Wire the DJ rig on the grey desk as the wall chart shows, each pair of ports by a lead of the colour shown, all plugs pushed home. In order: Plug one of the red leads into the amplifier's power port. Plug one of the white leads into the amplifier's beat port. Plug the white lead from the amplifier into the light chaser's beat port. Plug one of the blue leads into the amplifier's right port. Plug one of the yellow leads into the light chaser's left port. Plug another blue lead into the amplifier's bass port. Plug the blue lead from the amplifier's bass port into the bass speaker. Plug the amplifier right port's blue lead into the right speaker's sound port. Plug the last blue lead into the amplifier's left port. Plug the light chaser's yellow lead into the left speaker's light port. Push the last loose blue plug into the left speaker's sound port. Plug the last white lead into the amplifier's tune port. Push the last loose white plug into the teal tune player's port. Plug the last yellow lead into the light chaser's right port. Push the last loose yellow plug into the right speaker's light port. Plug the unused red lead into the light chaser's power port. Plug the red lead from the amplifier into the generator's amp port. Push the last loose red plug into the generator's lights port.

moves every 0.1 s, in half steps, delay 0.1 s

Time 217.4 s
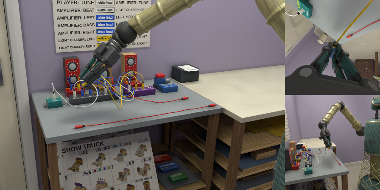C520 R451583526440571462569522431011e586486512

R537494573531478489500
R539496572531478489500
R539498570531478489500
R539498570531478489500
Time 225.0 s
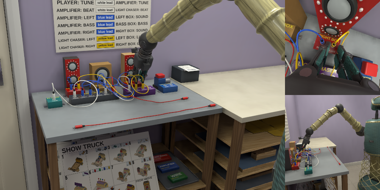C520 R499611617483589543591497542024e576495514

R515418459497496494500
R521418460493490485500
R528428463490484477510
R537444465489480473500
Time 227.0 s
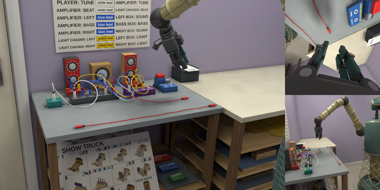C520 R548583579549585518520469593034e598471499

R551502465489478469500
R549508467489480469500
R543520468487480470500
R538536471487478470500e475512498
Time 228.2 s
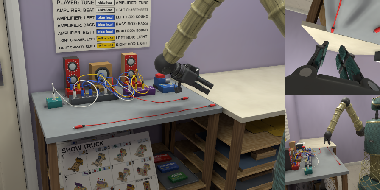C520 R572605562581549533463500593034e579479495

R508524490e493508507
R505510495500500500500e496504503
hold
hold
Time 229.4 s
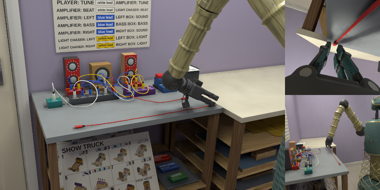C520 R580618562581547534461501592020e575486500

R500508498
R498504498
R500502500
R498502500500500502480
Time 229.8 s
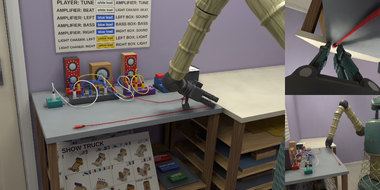C520 R580620562581547534461501592020e574487500

hold
hold
R500502500
Re505500505
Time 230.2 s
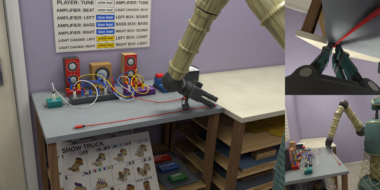C520 R580620562581548534461501592011e574486500

hold
hold
R495484497
R489464496500500502500
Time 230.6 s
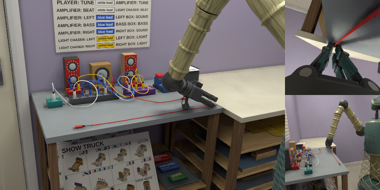C520 R580620562581548534461501592011e574486501

R486442498504506510500
R484432501507514517500e552454485
R481432507510520523500e561454489
R478438512511522527500
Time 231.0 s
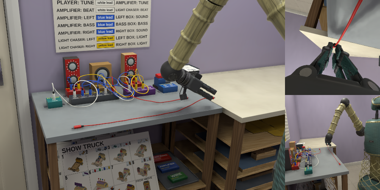C520 R577609562579553531466496594011e582479497

R478438512511522529500
R478438512511520529500
R480438514511522529500
R480442516511522529500e556472492
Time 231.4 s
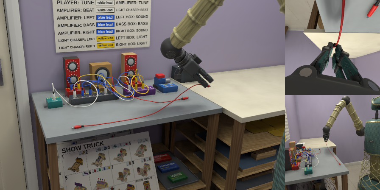C520 R572595564571566524483483597011e594471494

R476444516513522528500e552476493
R472450517513522528500
R463464521511522529500
R453480524511520529500
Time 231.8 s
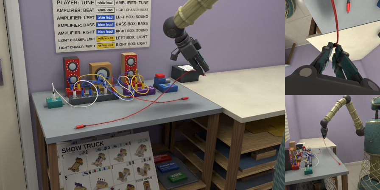C520 R567583568559579519505473596011e605465493

R450492527511520529500
R448496525511520529500
R450496525513522528500
R450500527513522530500
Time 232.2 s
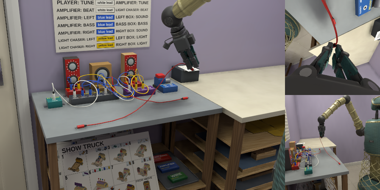C520 R556580573544588517527469591011e607466494

R448502525511520531500e508504513
R447502523511520531500e506504513
R448500525513520530500
R447502523513520530500
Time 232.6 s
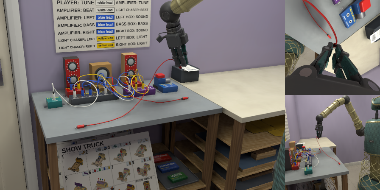C520 R545580579527594519548469582011e607467497

R447502523511520529500
R448502525511522531500
R448502525513522530500
R449504523513520530500
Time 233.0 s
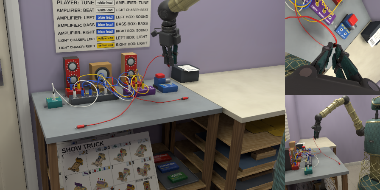C520 R533581585510597524567476570011e605468497

R449510523513520530500
R451518525511520529500
R460534525511520529500
R472548525513520528500
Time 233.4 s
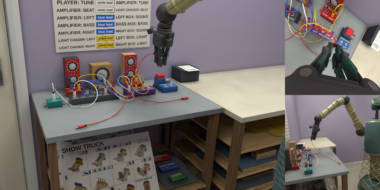C520 R522583590494594532582486556011e600469497

R479556522513518526500
R483556521510514521500
R485550519504508513500
R489538516
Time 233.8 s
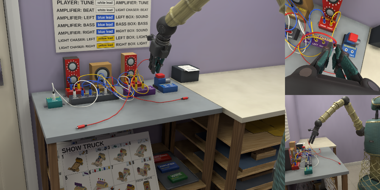C520 R517594595482589541590498544011e592473497

R495522509
R498506500502500500500
hold
hold
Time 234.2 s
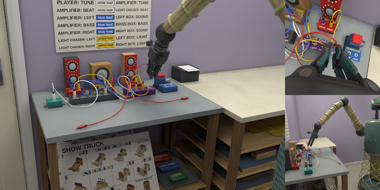C520 R515599598480589542591500542011e589476500

hold
R500520502
R500536500498500502500
R500544498
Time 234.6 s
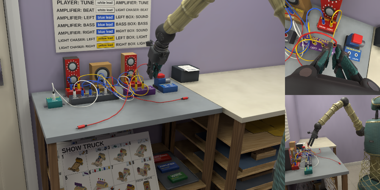C520 R515601598480589542591500542011e588476500

R500540500
R500532498
R502524498
R502516500
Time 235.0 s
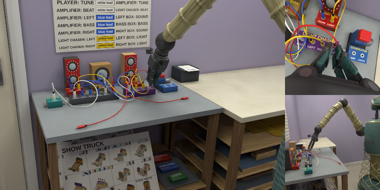C520 R515609598480589542591501542011e585480502

R500510500
R498508498
R500510498
hold
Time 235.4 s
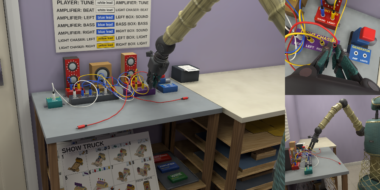C520 R515612598480588542591501542011e584481503

hold
R498506498498500500500
hold
hold
R498508498500500498500
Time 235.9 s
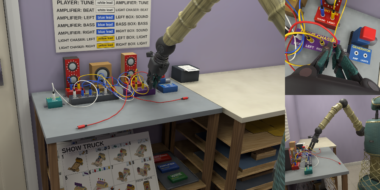C520 R515612598479588542591501542011e583481503

R498512498499500496500
R498520498
R498528498
R500528500
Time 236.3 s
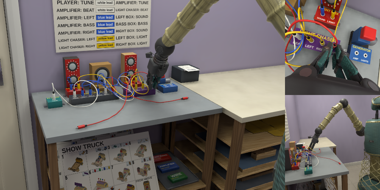C520 R515613597480588544591500542011e581482501

R500518500
R500506500e513502516
R500498500e517498513
R500496500e512498508
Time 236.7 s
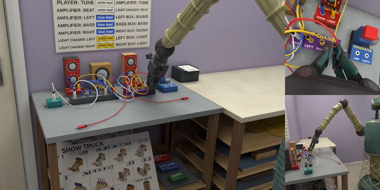C520 R515614598480588543591500542011e581482502

R500496500e505500503
Re502498500
hold
R502496500502500500513
hold
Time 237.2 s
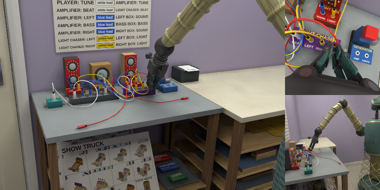C520 R515614598481589542591500542011e583482503

hold
R500500498
R500498498
R502482487
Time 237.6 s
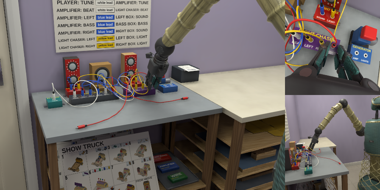C520 R515614598481588543591499542024e582482503

R506462479500498498500
R510450476496492490500
R512448478493486481500
R512456486490482475500
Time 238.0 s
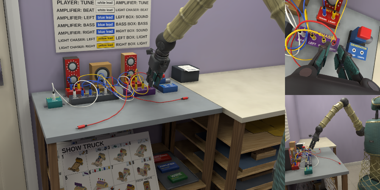C520 R517607594482589541590497544024e586478500

R508462488489480471500
R508466488489478469500
R508464488489478469500
R510464490489478471500
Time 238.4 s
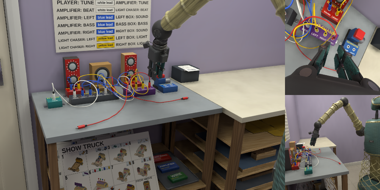C520 R519598591495594533580484558024e592475501

R510466490489478471500
R510468488489480471500
R514472487489480469510
R520484486489478469500e494510511
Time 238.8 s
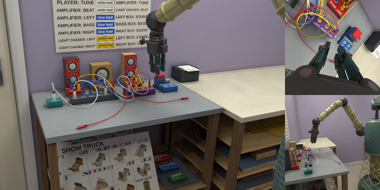C520 R521591589510596526565474572024e593476503

R522498486489478469500
R523508492489478471500
R521512492489478471500
R523514494489478469500
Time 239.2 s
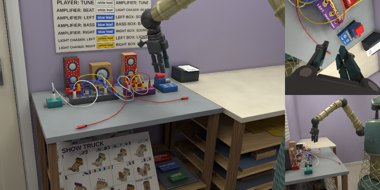C520 R526589586527594521545468583034e591478504

R521514494489478469500
R521516494489478471500
R521516494491480471500
R521516494491480471500
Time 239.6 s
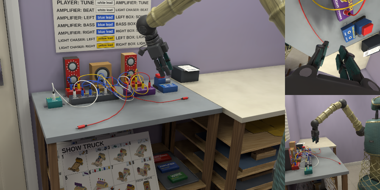C520 R531592585544588520523468592034e586482506

R519516495489478471500
R519516495489478471500
R519518495491478469500
R517518493491478469500e472520501
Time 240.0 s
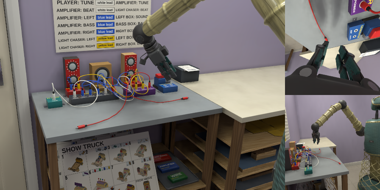C520 R536596584558578522501473596034e580486506

R517518493489478471500
R519520495489480471500
R517520493491480471500
R513522494491478471500
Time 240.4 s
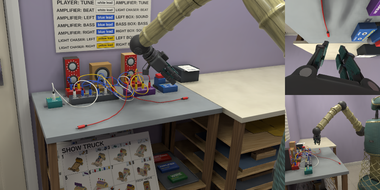C520 R540600583570566527479483596034e574490506

R513522494489478471500
R517528493489480473500
R519532493492482475500
R519530493495488485500
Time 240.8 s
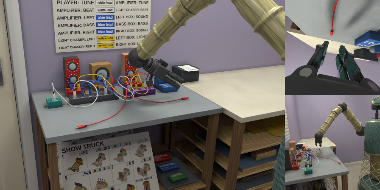C520 R543605582578553534462496592034e567495504

R517526491
R511512494
R504504497500500500500
hold
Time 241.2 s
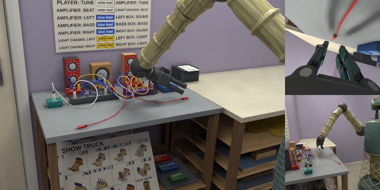C520 R547611581579548537457501590034e564497503

hold
R513512504500500500486e508504511
R528526507
R530530509
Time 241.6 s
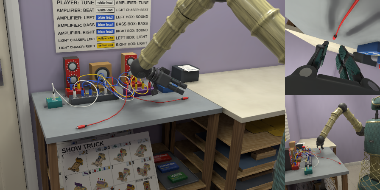C520 R547612581579548538457501590029e565497504

R521524506
R511518502
R504516501
R502514502
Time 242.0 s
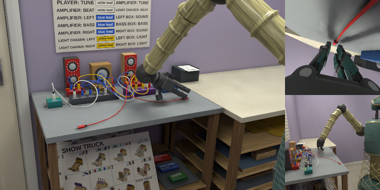C520 R552617582579548538457501590020e565499507

R502510500
R500506498
R500504498
hold
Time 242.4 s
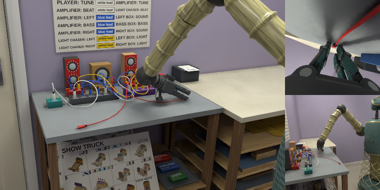C520 R553620583579548538457501590020e564501507

R498504498498500500490
R498504498498500500490
R498504498500500502490
R500504498500500502494
